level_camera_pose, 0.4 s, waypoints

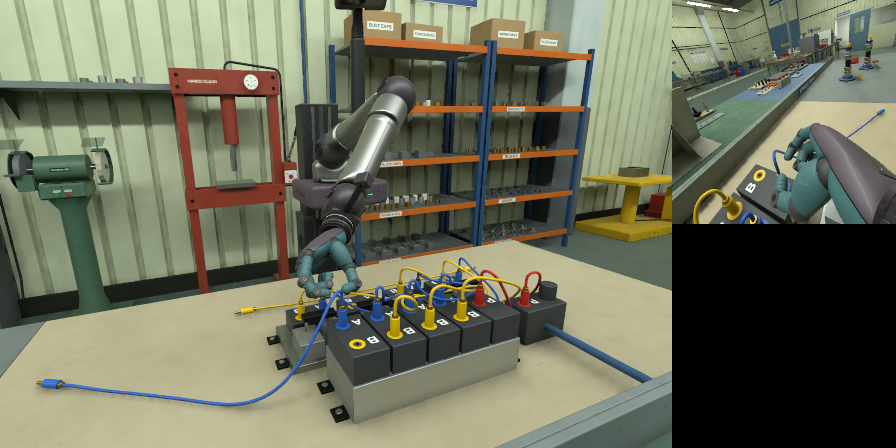R -3 243 491, 34 64 -69, -85 -11 -52, 10, tips 17 29 107, 17 65 108, 6 44 74, -10 40 66, -21 39 60. Base. Camera 1212, -1 25 97, 100 3 0
R499561373534564431415489448010t500500500i500500500m500500500r500500500l500500500 B500500500

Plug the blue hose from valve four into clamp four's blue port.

R492543389534564431415489448010r500500499
